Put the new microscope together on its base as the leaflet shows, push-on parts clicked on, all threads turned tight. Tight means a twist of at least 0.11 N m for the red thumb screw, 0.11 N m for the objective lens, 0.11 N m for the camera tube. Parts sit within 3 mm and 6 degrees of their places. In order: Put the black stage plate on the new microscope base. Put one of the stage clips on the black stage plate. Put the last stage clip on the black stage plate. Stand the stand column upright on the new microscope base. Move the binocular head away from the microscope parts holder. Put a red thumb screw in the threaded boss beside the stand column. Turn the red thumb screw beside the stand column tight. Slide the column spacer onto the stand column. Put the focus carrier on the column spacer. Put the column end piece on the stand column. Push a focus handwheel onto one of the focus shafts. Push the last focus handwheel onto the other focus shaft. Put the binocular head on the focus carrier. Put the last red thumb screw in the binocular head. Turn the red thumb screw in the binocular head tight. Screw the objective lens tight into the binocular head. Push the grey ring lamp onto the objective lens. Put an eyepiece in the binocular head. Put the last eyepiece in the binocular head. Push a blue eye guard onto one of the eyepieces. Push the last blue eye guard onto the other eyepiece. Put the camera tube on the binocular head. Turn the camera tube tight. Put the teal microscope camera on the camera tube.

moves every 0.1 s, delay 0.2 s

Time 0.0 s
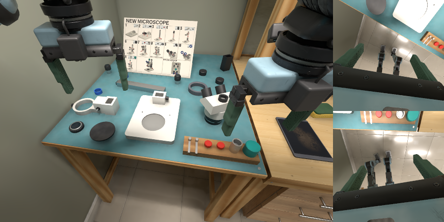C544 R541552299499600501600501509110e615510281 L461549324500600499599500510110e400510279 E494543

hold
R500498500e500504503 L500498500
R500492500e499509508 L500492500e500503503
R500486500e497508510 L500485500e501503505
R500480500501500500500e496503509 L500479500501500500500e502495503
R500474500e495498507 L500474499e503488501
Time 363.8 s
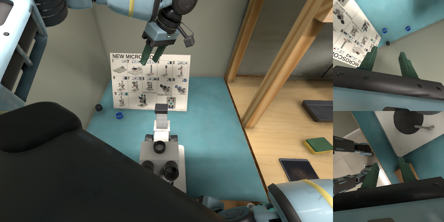C547 R515635273467591525532485594046e598544262 L479573379453588505443474422051e439511338 E531547

L472543517506491502500
L471543516505491502500
L469542515505491502500e486526505
L467541514506491502500e482530504
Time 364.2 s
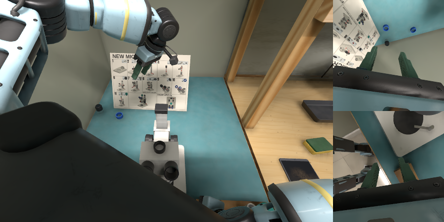C547 R515635274467591525532485594046e598544262 L467591386449586505455479413051e434520341 E531547

L465539513506491502500e482530503
L463538513505491502500e483529501
L462538512505491502500e485528500
L461535511505491503500
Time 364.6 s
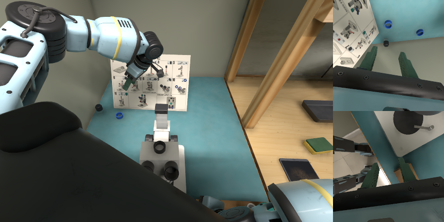C547 R515635273467591525532485594046e598544262 L452609392446584505469485406051e427534342 E531547

L459535509505491503500
L459534508505491503500e487524497
L457532508505491503500
L456531507505492503500
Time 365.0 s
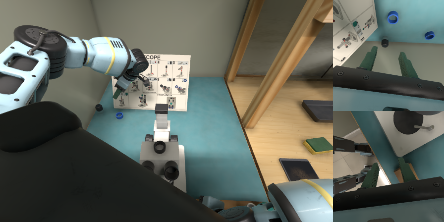C547 R515636274467591525532485594046e598544262 L434625396441581503483491402051e422544342 E531547

L457528506505492503500
L460525504505492503500
L468519503504494503500
L479513502502497502500
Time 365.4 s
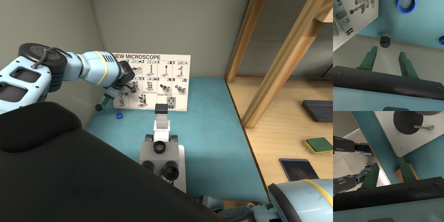C547 R515635273467591525532485594046e598544262 L413638398437577501497499400051e419553340 E531547

L490507501501498501500
hold
hold
hold
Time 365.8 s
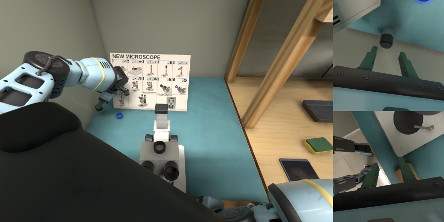C547 R515635273467591525532485594046e598544262 L409640399436577500500500400051e419555340 E531547

hold
L502503505
L503507508500501500500
L499511505
L491514502
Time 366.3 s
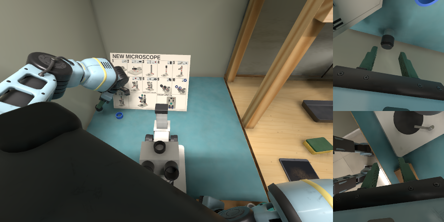C547 R515635273467591525532485594046e598544262 L410643401436577501499500400051e421557340 E531547

L487515501
L487515500
L489514500
L491512500
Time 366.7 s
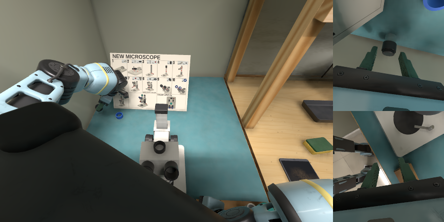C547 R515635273467591525532485594046e598544262 L405649401436577501499500400051e423562339 E531547

L495506500
hold
L500500500
hold
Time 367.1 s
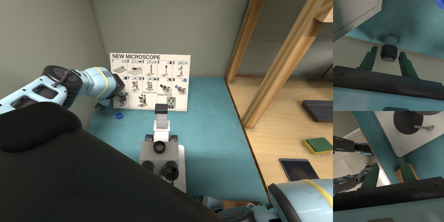C547 R515635273467591525532485594046e598544262 L403651401436577501499500400051e424565339 E531547

L500500500500500500475
L500500500
hold
hold
L500499500
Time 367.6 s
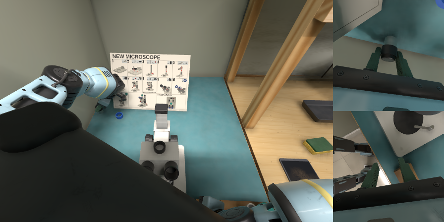C547 R515635273467591525532485594046e598544262 L403651401436577501498500400034e423565339 E531547

L503491501
L509482502500500499500
L523482503500502498500e502483504
L537486505500503497500e512488506
L548488506500503497500e519492506
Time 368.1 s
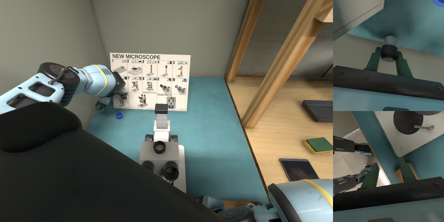C547 R515635274467591525532485594046e598544262 L406647402437577501498500400034e422560340 E531547

L550488505500503497500e520494505
L551485505500504496500e520492505
L550485503500504496500e521492504
L549484502500504497500
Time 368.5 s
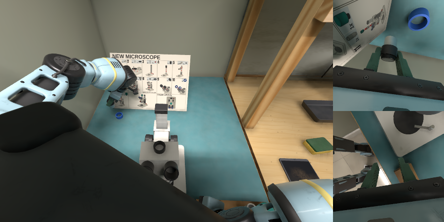C547 R515635274467591525532485594046e598544262 L426641404441580505493501400034e431557342 E531547

L550482501500505497500
L549482499500505497500
L548480497500504497500
L547479496500504497500
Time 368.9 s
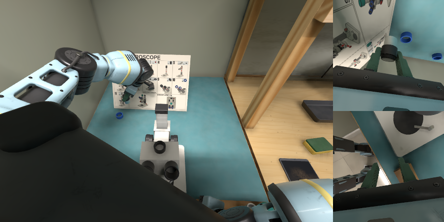C547 R515636274467591525532485594046e598544262 L448634405445583509486501401034e440553343 E531547

L547478494500505498500e522487501
L546478493500505498500e523486500
L545476492500505498500
L541477491500504499500
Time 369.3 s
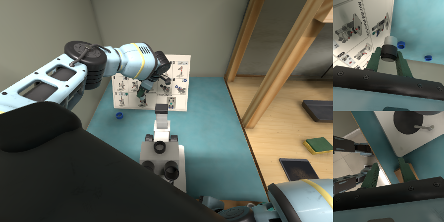C547 R515636273467591525532485594046e598544262 L469625403449585512479502402034e449548343 E531547

L536479490500504499500
L530482491501504499500
L527484491501504500500
L528482490500504500500
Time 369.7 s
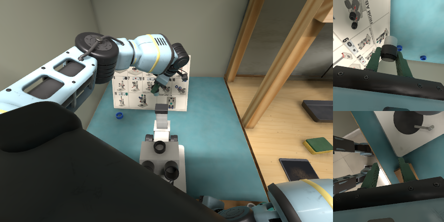C547 R515636274467591525532485594046e598544262 L486615399452586516473503404034e457544343 E531547

L532479488500504500500e518487496
L527482489501503500500e516488496
L518488492501502500500
L509493496
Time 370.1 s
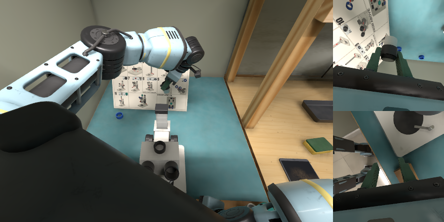C547 R515635273467591525532485594046e598544262 L500607393453586520467504406034e463539341 E531547

hold
hold
hold
B499499501
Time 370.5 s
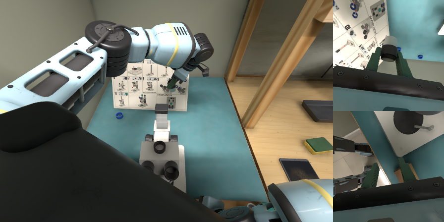C547 R515636274467591525532485594046e598544262 L502605392453586520466504406034e465539341 E531547

B496497508
B489493520
B481488535
B474483548
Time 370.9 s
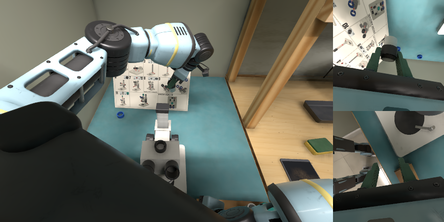C548 R515636273467591525532486594046e598544261 L502605392453586520466504406034e464539340 E531547

B469478559
B465475566
B463473571
B463473572
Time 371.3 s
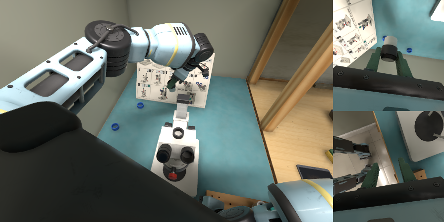C547 R515635273467591525532485594046e598544262 L502605392454586520466504406034e465539340 E531547

B463473571
B465475566
B469479558
L501500501 B475483548
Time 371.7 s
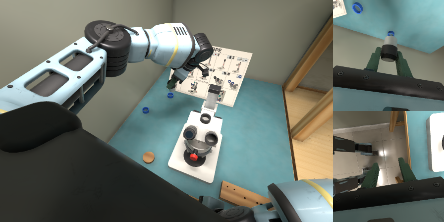C547 R515635274467591525532485594046e598544262 L502605393454586521466504406034e465539341 E531547

B482487536
B489492522
B496497509
hold
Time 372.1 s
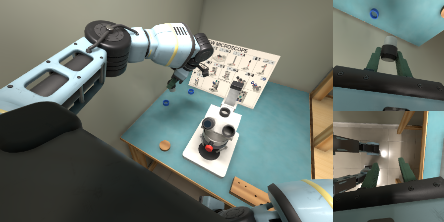C547 R515635274467591526532485594046e598544262 L502605393454586521466504406034e465539341 E531547

hold
hold
hold
hold
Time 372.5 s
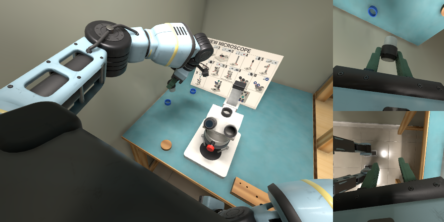C547 R515636273467591525532485594046e598544262 L502605392453586520466504406034e465539340 E531547

hold
hold
E497500
E479500
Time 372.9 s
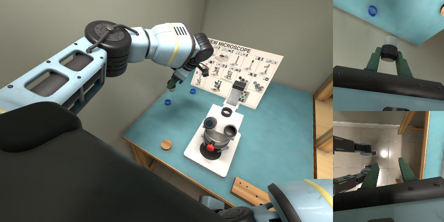C547 R515635274467591525532485594046e598544262 L502605393454586520466504406034e465539341 E531547

E449500
E420500
E405500
E412500
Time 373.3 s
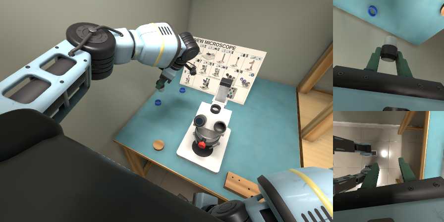C547 R508635276463591519515485598046e591544279 L475605391451586512483504402034e447539333 E522547

E438500
hold
hold
hold
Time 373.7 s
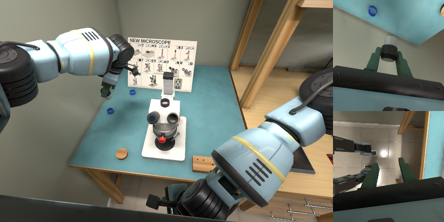C547 R494635277459591507485485598046e573544305 L428605376449586497514504401034e418539313 E504547

hold
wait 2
R508504505501501500500 L508490498502498499500
R515508510502502500500 L518479496504496499500
R515509510502502500500e522512495 L528470492506493498500
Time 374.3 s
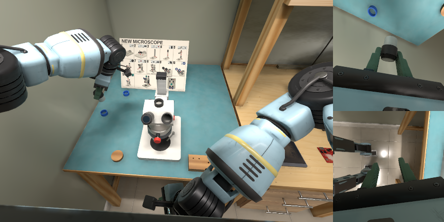C547 R494636277459591507483485597046e573545306 L426605375449586496515504401034e417538312 E503547

R512508507502502500500e522518494 L536466489507491497500
R506504503 L538467487507491496500
L538473485506492496500
R500500500 L532480485505493496500
